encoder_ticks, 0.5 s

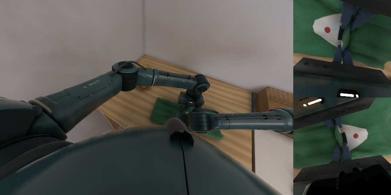R joints 76 38 -113 129 34 -80 106, 367 -123 782, 45 -2 -89, -4 -100 0, 7. L joints 75 -10 -97 63 79 -79 -107, 437 -124 780, 0 -1 -100, 3 100 -1, 7. Torso joints 356. Base. Head 14 53. Camera 102 18 1276, 59 15 -79, 25 -97 0
2910,2478,765,3519,2433,1133,3256,7,2898,1935,941,2760,2945,1152,832,7,356,0,0,2048,2210,2647

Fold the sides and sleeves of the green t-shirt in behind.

2949,2492,806,3561,2496,1099,3241,4,2934,1946,970,2797,2962,1112,847,5,356,0,0,2048,2210,2647
